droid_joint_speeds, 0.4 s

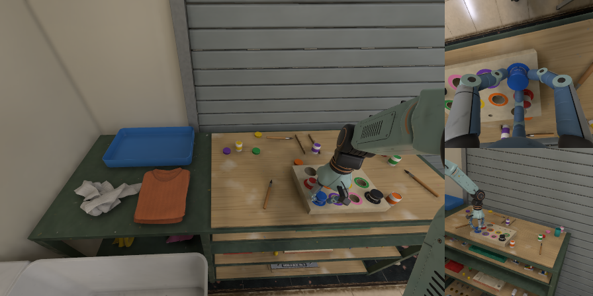R joints 20 13 112 5 45 -72, 390 -147 73, 0 0 -100, 66 75 0, 39, tips 0 -29 146, 22 13 145, -23 14 145. Torso joints 167. Base. Camera 63 206 622, 73 -3 -69, -5 -100 0

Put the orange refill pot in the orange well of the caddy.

[0.12, -0.06, -0.13, 0.01, 0.20, -0.17, 0.70, 0.000, 0.001, 0.002, 0.006, 0.004, 0.002, -0.004, 0.000, 0.003, 0.000, 0.000, 0.000, 0.000]
